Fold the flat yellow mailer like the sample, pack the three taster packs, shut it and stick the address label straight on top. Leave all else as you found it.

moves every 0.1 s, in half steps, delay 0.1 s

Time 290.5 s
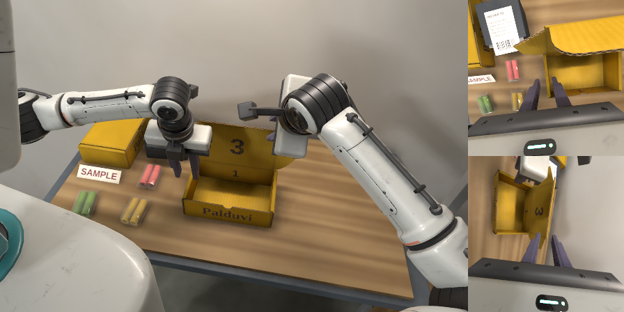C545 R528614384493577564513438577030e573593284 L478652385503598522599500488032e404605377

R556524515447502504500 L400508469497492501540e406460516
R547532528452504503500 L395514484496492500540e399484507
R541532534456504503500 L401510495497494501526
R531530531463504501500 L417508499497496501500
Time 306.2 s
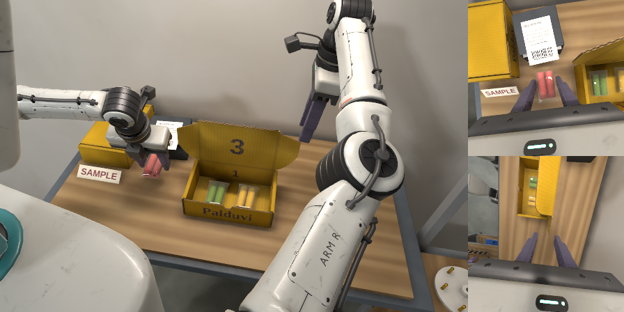C545 R546625394490599501518501598044e544578322 L459659399505594534599499486053e378599379

L595474446e601488499
L600478454e603484492
L604478466e607486482
L608478480e606484473
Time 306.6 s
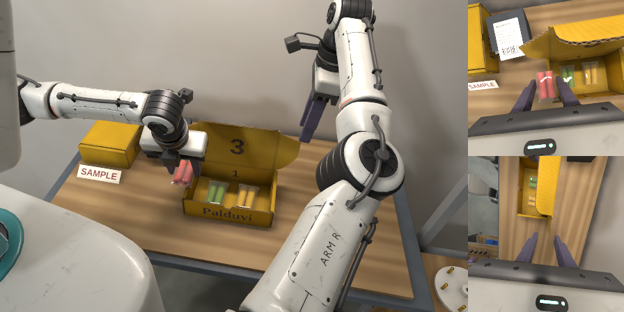C545 R546625394490599501518501598044e544578322 L480653388505594534599500485053e400596379

L609482494501502498500e600480467
L601500499
L584516504
L550514504
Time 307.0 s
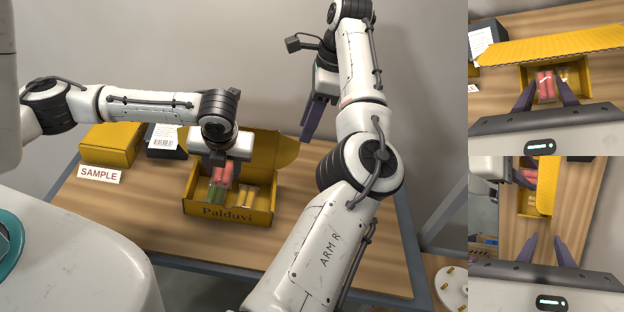C545 R546625394490599501518501598044e544578322 L503651386504594533599501485053e423593371

hold
hold
hold
hold
